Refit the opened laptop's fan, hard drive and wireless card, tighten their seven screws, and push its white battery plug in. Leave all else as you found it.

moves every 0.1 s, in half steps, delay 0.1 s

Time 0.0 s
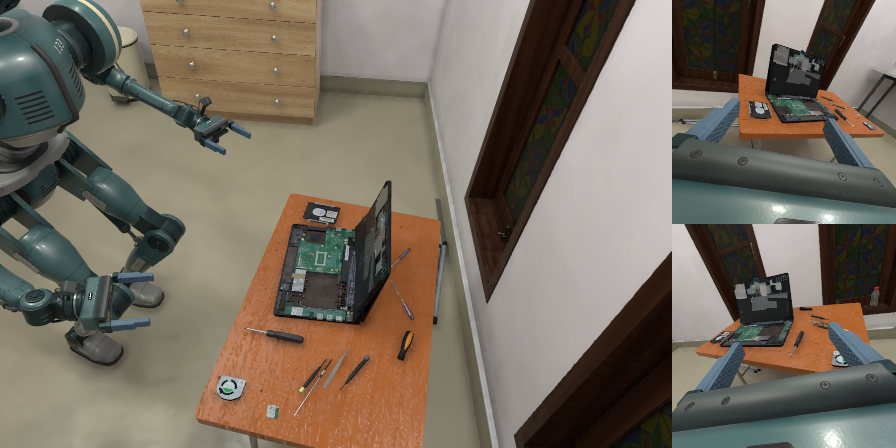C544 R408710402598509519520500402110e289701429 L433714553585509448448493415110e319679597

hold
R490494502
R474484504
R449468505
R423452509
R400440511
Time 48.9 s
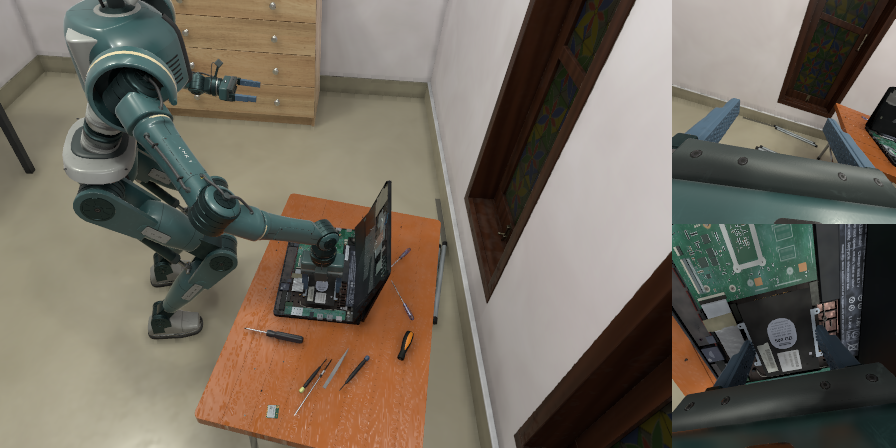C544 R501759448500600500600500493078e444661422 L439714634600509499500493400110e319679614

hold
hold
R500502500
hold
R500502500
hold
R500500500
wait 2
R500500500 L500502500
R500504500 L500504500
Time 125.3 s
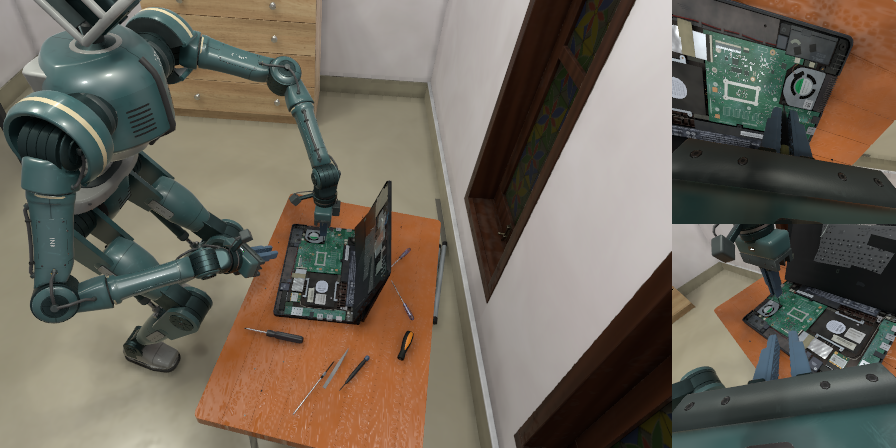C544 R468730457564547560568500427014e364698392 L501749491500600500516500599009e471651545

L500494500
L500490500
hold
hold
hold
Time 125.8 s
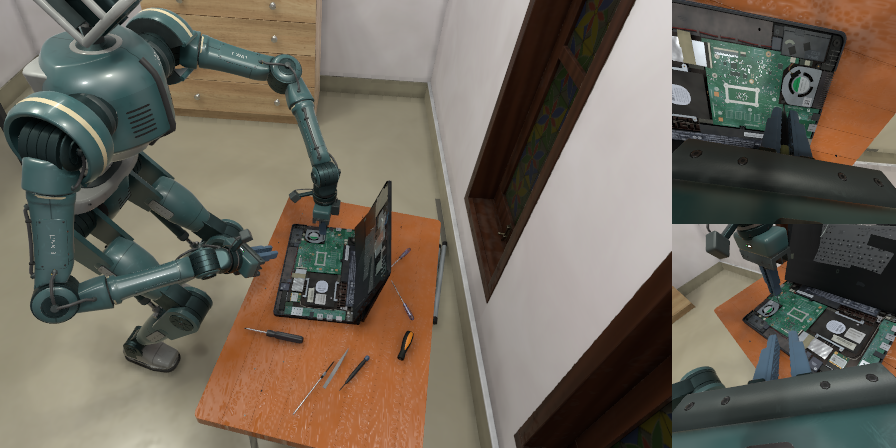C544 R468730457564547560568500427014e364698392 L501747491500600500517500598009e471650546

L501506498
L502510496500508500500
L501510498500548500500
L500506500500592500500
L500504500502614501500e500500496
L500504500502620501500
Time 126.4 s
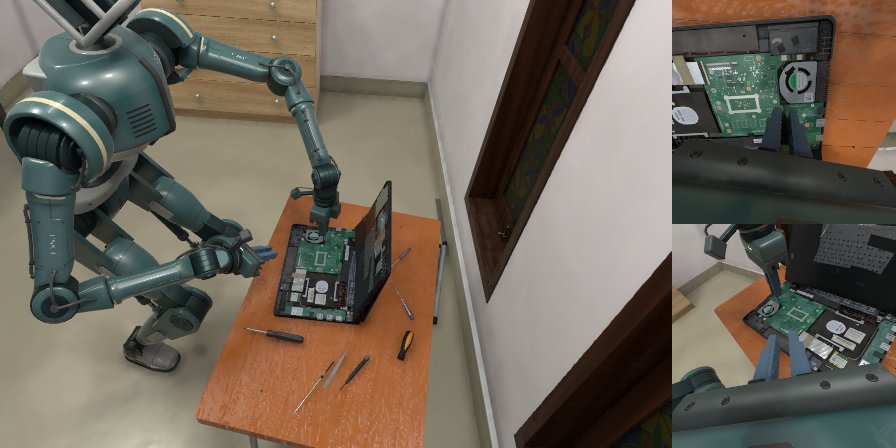C544 R468730457564547560569500427014e364697392 L501748490500600500557500582009e471651545

L502504501502620501500
L502504501500620500500e501500498
L501504503500620500500
L501504503500620500500
L499504502502622501500e499500497
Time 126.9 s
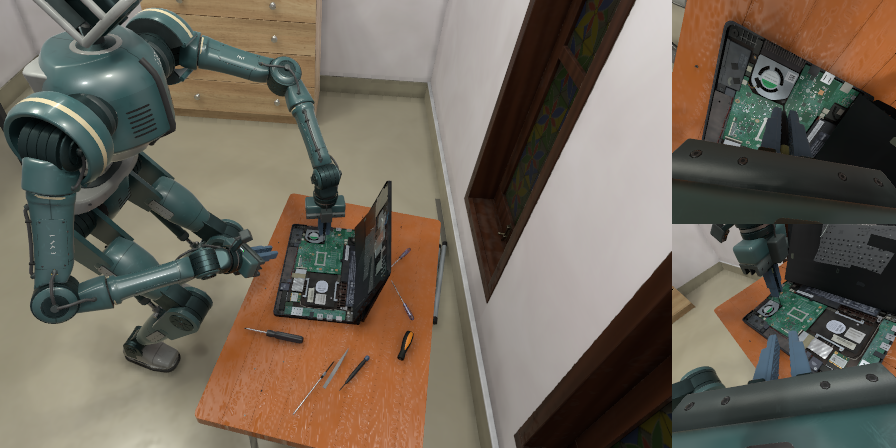C544 R468730457564547560568500427014e364698392 L502748490500600500599500490009e471652545

L500504500502622501500
L498504499502622501500
L498504499500620500500e501500498
L497502501500620500500
L500500500502620501500
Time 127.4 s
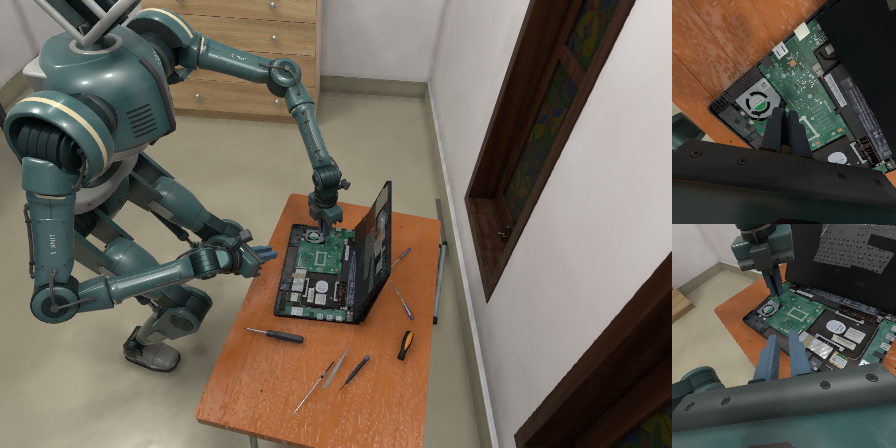C544 R468730457564547560569500427014e364698392 L502749490500600500537500407009e471651545

L500500500502618501500e499500497
L498500499500620500500
L498500499500618500500
L500500500502610501500e501498498
L500492500502572501500
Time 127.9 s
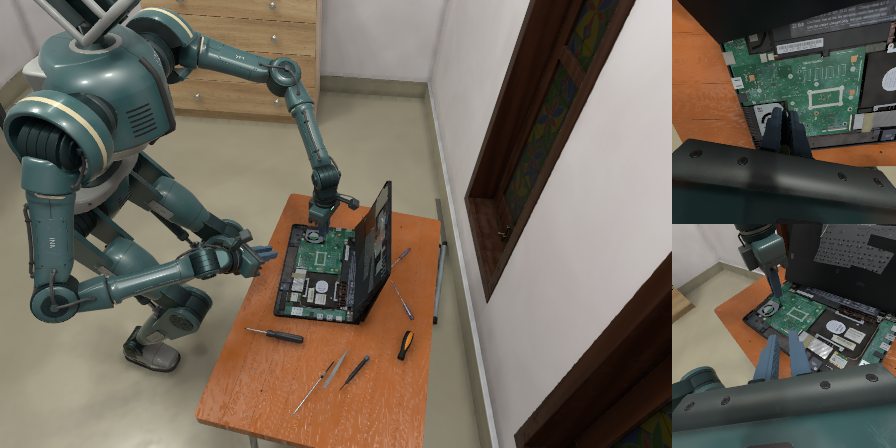C544 R468730457564547560569500427014e364697392 L501749490500600500437500423009e471652544

L500486500500530500500
L500490500
hold
hold
L499500502500456500500
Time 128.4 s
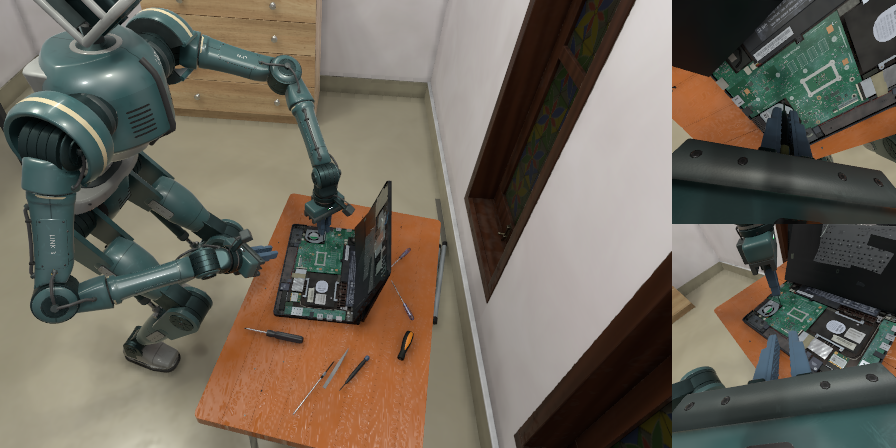C544 R468730457564547560568500427014e364697392 L501747490500600500421500439009e471650545

L499500502500414500500e499498502
L499500502500394500500
L500500500500394500500e500496500
L499500502498392499500
L500498500498394499500
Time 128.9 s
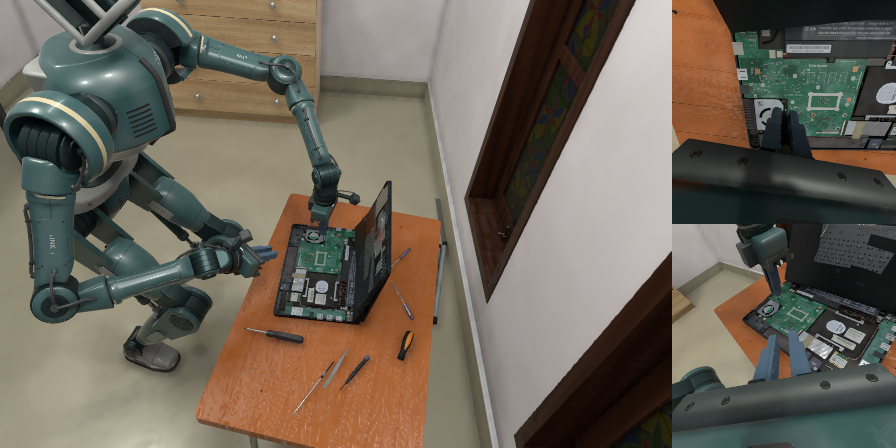C544 R468730457564547560569500427014e364698392 L501747490500600500486500401009e471650545

L500498500500392500500e501498498
L500500500500394500500
L502500501500394500500
L500500500500400500500e499500497
L500500500500436500500
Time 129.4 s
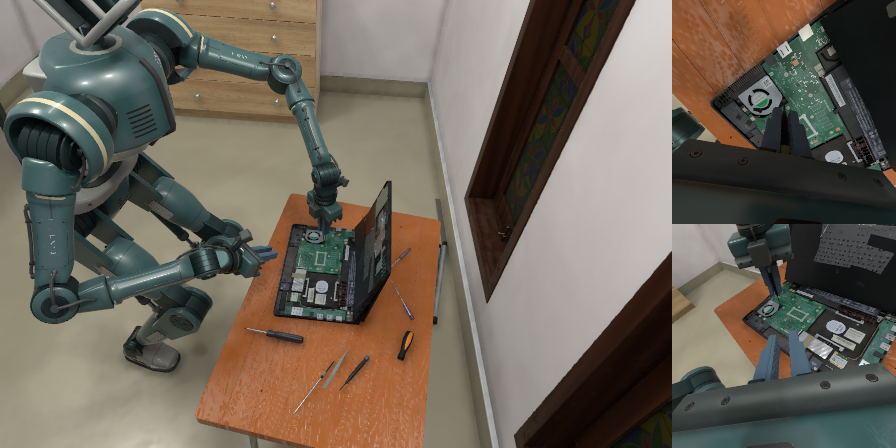C544 R468730457564547560568500427014e364697392 L501747490500600500573500432009e471650546

hold
L500502500500496500500
hold
hold
L500500500500458500500
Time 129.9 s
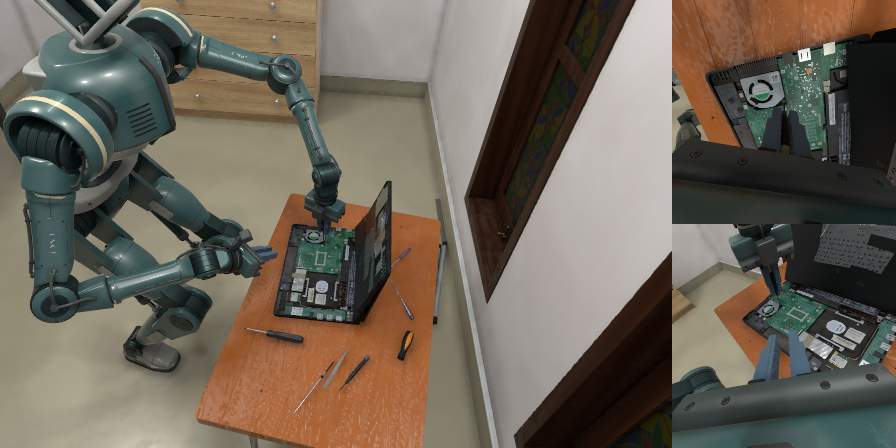C544 R468730457564547560569500427014e364697392 L501747490500600500585500448009e471650545

L500500500500414500500e500498500
L500500500500394500500
L500500500500394500500
L500500500498392499500e501498503
L500500500498394499500
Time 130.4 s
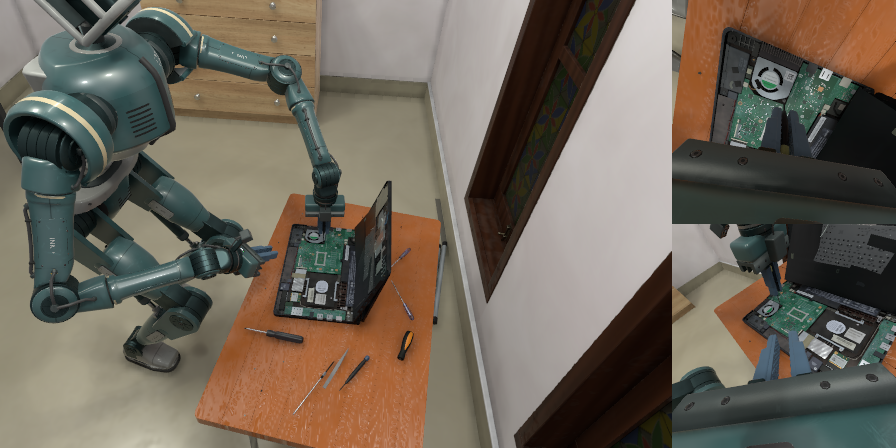C544 R468730457564547560568500427014e364697392 L501747490500600500597500522009e471650545

L500498500500392500500
L500500500500392500500e501500498
L501500503500392500500
L500500500500400500500
L500500500500436500500
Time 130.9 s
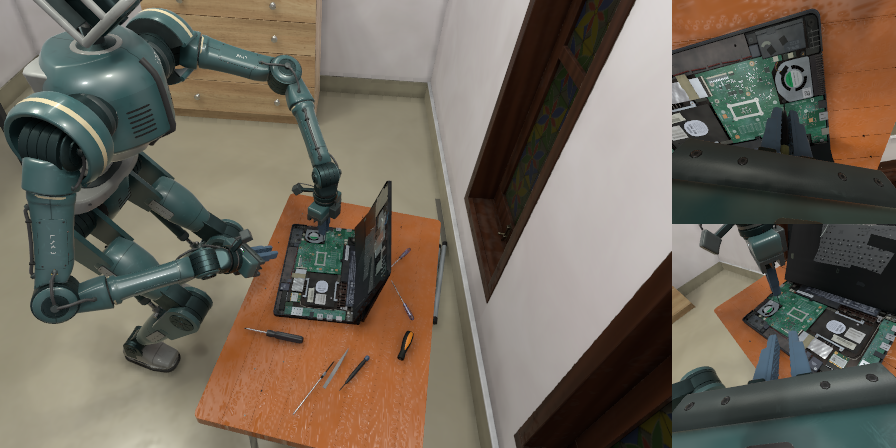C544 R468730457564547560568500427014e364698392 L501747490500600500537500593009e471651546

hold
L500500500
L500500500500500500500
hold
L500500500500492500500
L500500500500458500500e502494496
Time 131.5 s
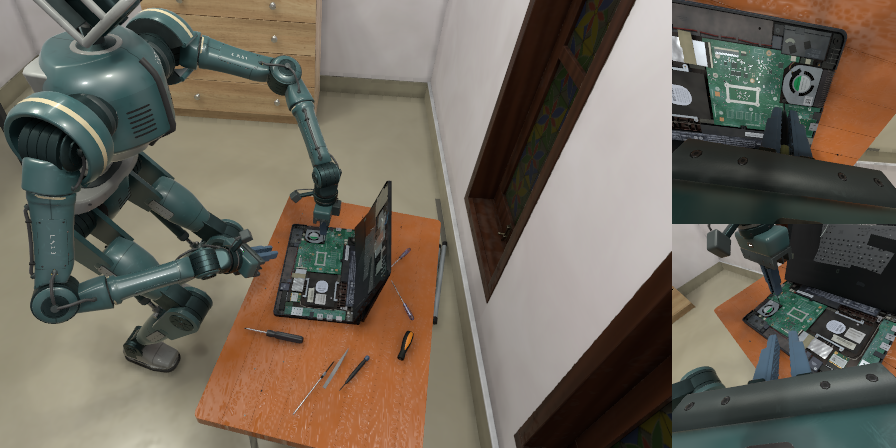C544 R468730457564547560568500427014e364698392 L501747490500600500518500598009e471651546

L500500500500418500500
L500498500499398497500
L500500500499394497500e500498500
L500500500498392499500
L500500500500392500500
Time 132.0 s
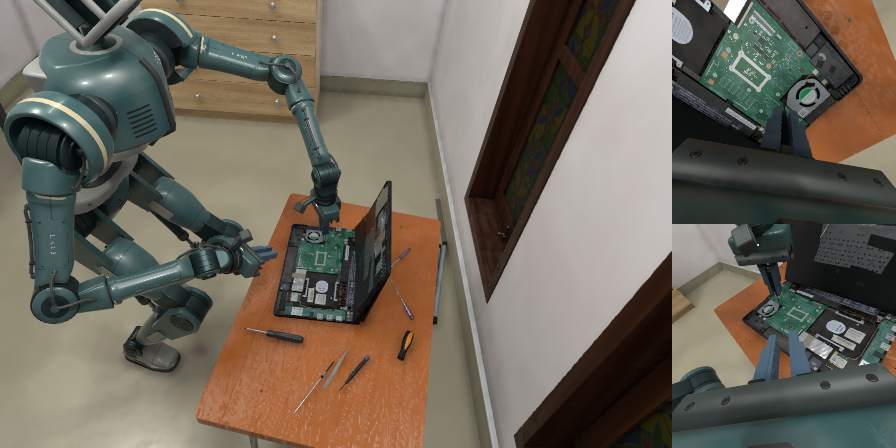C544 R468730457564547560569500427014e364697392 L501747490500600500444500583009e471650545

L500500500500394500500e500500500
L500500500498392499500
L500500500498394499500e500498500
L499500502500400500500
L500500500500436500500
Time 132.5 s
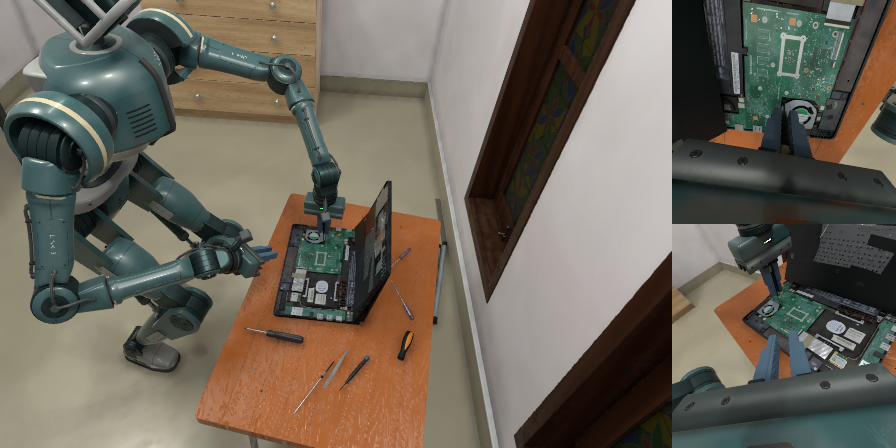C544 R468730457564547560569500427014e364697392 L501747490500600500400500502009e471650546

L500500500500474500500
L500500500
hold
L500502500
L499508502
